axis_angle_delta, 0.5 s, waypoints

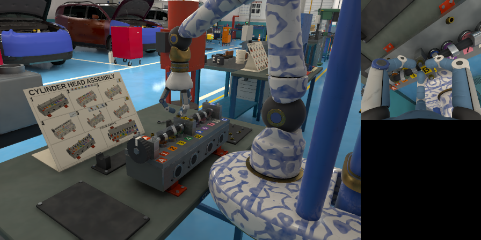R 403 -6 190, 0 0 -100, -89 -46 0, 22, tips 0 -19 132, 17 9 133, -16 9 132. Base. Camera -86 712 507, 52 -77 -37, -82 -57 2

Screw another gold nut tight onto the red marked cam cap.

position: 0.0 -0.6 9.2; rotation: 0.00 -0.01 1.00 31.0; gripper: 2.3; thumb: 0.0 0.0 0.0; index: 0.0 0.0 0.0; middle: 0.0 0.0 0.0
base: 0.0 0.0 0.0
